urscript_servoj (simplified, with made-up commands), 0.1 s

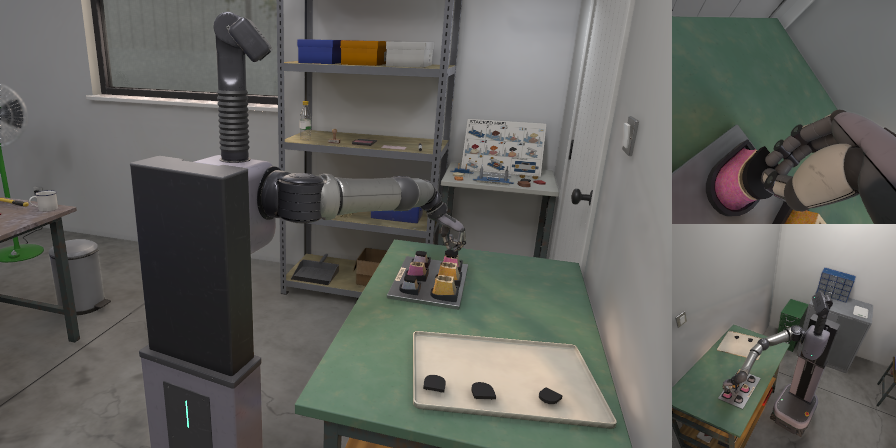R joints 85 38 78 48 59 76 -85, 628 -382 900, 0 -1 -100, 25 -97 1, 2, tips 13 33 102, 19 48 104, 5 48 103, -9 34 55. Torso joints 798. Base. Camera -926 -713 1505, 86 40 -33, 43 -90 2
servoj([1.4830, 0.6644, 1.3609, 0.8456, 1.0221, 1.3329, -1.4812])
rq_move(249)
set_thumb([0.013, 0.033, 0.102])
set_index([0.019, 0.048, 0.104])
set_middle([0.005, 0.048, 0.103])
set_ring([-0.009, 0.034, 0.055])
set_torso([0.798])
set_base([0.000, 0.000, 0.0000])

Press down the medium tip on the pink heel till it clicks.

servoj([1.4809, 0.6659, 1.3603, 0.8460, 1.0218, 1.3302, -1.4806])
rq_move(242)
set_thumb([0.013, 0.030, 0.103])
set_index([0.020, 0.050, 0.104])
set_middle([0.005, 0.050, 0.104])
set_ring([-0.008, 0.034, 0.054])
